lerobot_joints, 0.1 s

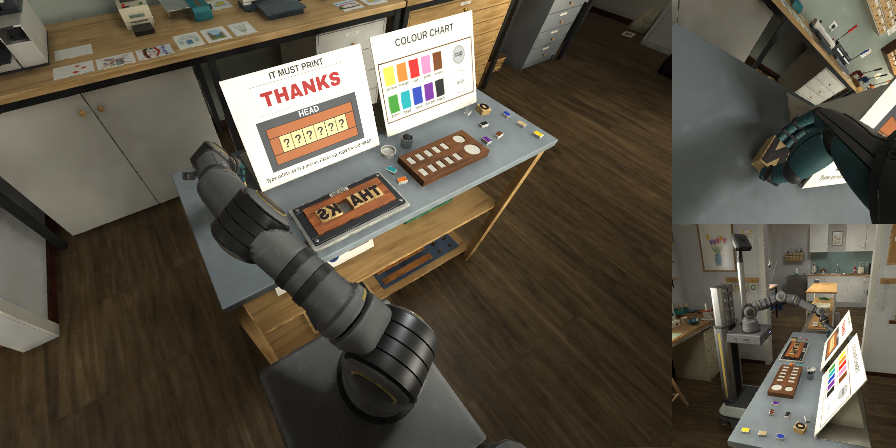R joints -27 64 -32 58 0 37 51, 681 55 25, 0 0 -100, 84 -55 0, 39, tips 13 9 105, 18 61 106, 3 61 106. Torso joints 522. Base. Camera 4 122 666, 51 -30 -80, -50 -86 0
{"j1.pos": -26.7, "j2.pos": 63.9, "j3.pos": -31.6, "j4.pos": 57.5, "j5.pos": 0.2, "j6.pos": 36.9, "j7.pos": 51.3, "grip.pos": 49, "thumb_x.pos": 13.1, "thumb_y.pos": 9.2, "thumb_z.pos": 105.0, "index_x.pos": 17.8, "index_y.pos": 61.3, "index_z.pos": 105.6, "middle_x.pos": 3.1, "middle_y.pos": 61.1, "middle_z.pos": 105.7, "t1.pos": 522.2, "forward.pos": 0.0, "left.pos": 0.0, "turn_left.pos": 0.0}

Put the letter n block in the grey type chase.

{"j1.pos": -26.8, "j2.pos": 63.6, "j3.pos": -31.6, "j4.pos": 57.7, "j5.pos": 0.2, "j6.pos": 36.9, "j7.pos": 51.2, "grip.pos": 30, "thumb_x.pos": 13.2, "thumb_y.pos": 14.4, "thumb_z.pos": 103.9, "index_x.pos": 17.8, "index_y.pos": 59.6, "index_z.pos": 104.5, "middle_x.pos": 3.2, "middle_y.pos": 61.3, "middle_z.pos": 105.4, "t1.pos": 522.1, "forward.pos": 0.1, "left.pos": -0.1, "turn_left.pos": 0.0}
